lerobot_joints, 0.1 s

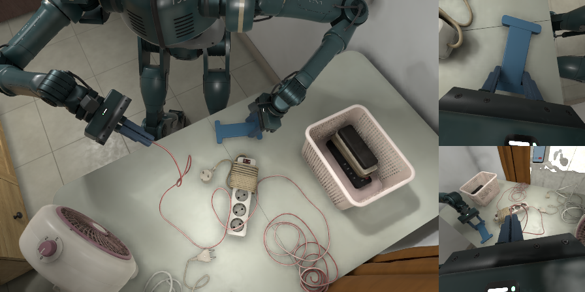R joints 75 37 -60 111 -92 53 -2, 473 24 286, 28 83 -48, 95 -32 0, 2. L joints -39 73 18 132 -93 63 -50, 285 272 17, 10 -47 -88, -98 -19 -1, 46. Torso joints 285. Camera 746 217 911, -40 -4 -92, -8 100 -1
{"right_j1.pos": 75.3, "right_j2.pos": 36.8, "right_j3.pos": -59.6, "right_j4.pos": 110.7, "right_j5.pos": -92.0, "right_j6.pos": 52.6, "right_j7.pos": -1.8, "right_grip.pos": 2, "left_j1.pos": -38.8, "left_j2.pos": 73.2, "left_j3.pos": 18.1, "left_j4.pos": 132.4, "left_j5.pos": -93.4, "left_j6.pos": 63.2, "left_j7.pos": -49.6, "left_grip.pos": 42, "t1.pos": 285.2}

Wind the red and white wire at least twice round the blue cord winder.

{"right_j1.pos": 75.3, "right_j2.pos": 36.8, "right_j3.pos": -59.6, "right_j4.pos": 110.7, "right_j5.pos": -92.0, "right_j6.pos": 52.6, "right_j7.pos": -1.8, "right_grip.pos": 0, "left_j1.pos": -38.8, "left_j2.pos": 72.8, "left_j3.pos": 22.7, "left_j4.pos": 134.4, "left_j5.pos": -91.3, "left_j6.pos": 66.9, "left_j7.pos": -47.7, "left_grip.pos": 33, "t1.pos": 285.2}
